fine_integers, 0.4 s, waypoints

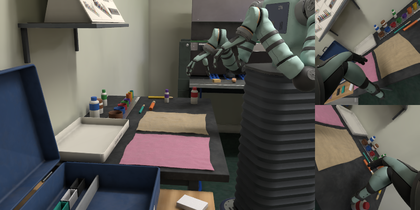R 395 -89 176, 0 0 -100, 100 0 0, 81, tips 13 -10 103, 18 89 104, 3 90 105. L 382 202 258, 0 0 -100, -100 0 0, 81, tips 13 10 103, 18 -89 104, 3 -90 105. Base. Camera 872 1277 413, -19 -95 -26, -98 19 0
39481,-8914,17569,-22213,-22194,30,8060,1258,-1032,10330,1784,8896,10429,337,8961,10529,38208,20213,25826,22202,-22208,-25,8060,1278,1033,10332,1779,-8903,10426,344,-8951,10525,0,0,0

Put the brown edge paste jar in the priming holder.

39569,-8819,17541,-22221,-22202,32,8060,1258,-1031,10331,1785,8895,10429,337,8961,10529,38308,20313,25767,22201,-22205,-11,8060,1278,1033,10332,1779,-8903,10426,344,-8951,10525,6972,1228,2381
